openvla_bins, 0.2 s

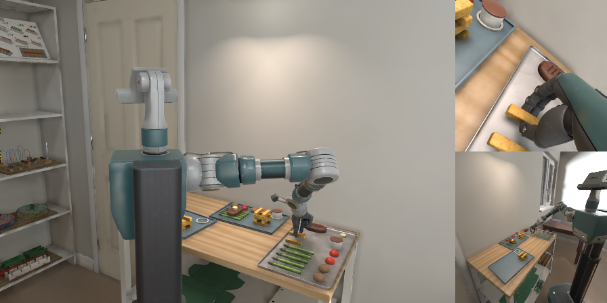R 302 353 1461, -5 97 24, 50 -18 85, 12, tips 15 33 125, 23 60 126, 6 60 126, -10 40 58, -21 41 53. Base. Camera 691, 3 -98 -22

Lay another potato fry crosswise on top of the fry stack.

106 104 126 130 110 124 0 128 128 128 128 128 128 128 128 128 128 128 128 128 128 128 128 128 128
